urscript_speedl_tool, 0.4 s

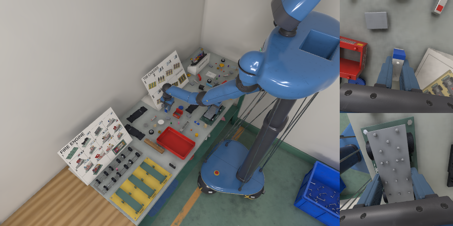R 327 1389 1137, 0 100 0, -80 0 61, 57. L -19 1420 1179, 0 100 0, -87 0 49, 19. Base. Camera 1444, 0 78 62, 100 0 0

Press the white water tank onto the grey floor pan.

speedl(in_tool([0.001, 0.001, -0.004, 0.00, 0.00, 0.00]), a=5) # right
rq_move(60) # right
speedl(in_tool([0.000, 0.000, 0.000, 0.00, 0.00, 0.00]), a=5) # left
rq_move(255) # left
set_base([0.000, 0.000, 0.000])
